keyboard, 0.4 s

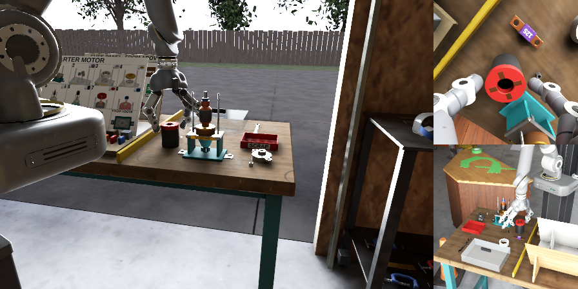R -147 256 900, 0 100 0, 87 0 50, 67, tips 0 -46 175, 30 124 157, 0 44 177, -30 124 158. Base. Camera 329, 0 34 94, 100 -1 0

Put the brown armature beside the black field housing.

> d24 r86 s15 q5 x25 thumb 0 15 0 middle 0 -14 0
